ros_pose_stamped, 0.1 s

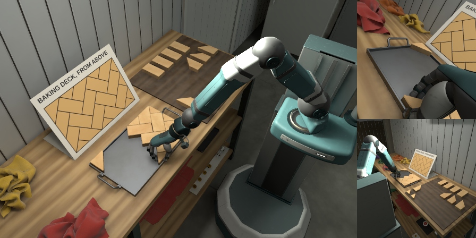R 440 -441 28, 20 11 -97, 36 -93 -3, 24, tips 16 27 125, 21 62 125, 5 69 124. Base. Camera 1040 -29 1114, -57 -32 -76, -51 86 3
pose: {position: {x: 0.4404, y: -0.4406, z: 0.0277}, orientation: {x: -0.977, y: -0.178, z: -0.110, w: 0.034}}
gripper: {position: 0.0236}
thumb: {thumb_x: 0.0159, thumb_y: 0.0268, thumb_z: 0.1245}
index: {index_x: 0.0206, index_y: 0.0624, index_z: 0.1254}
middle: {middle_x: 0.0046, middle_y: 0.0685, middle_z: 0.1245}
base: {forward: 0.0000, left: 0.0000, turn_left: 0.000}

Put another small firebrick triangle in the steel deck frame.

pose: {position: {x: 0.4402, y: -0.4408, z: 0.0275}, orientation: {x: -0.977, y: -0.178, z: -0.110, w: 0.034}}
gripper: {position: 0.0376}
thumb: {thumb_x: 0.0153, thumb_y: 0.0202, thumb_z: 0.1245}
index: {index_x: 0.0206, index_y: 0.0725, index_z: 0.1254}
middle: {middle_x: 0.0047, middle_y: 0.0735, middle_z: 0.1250}
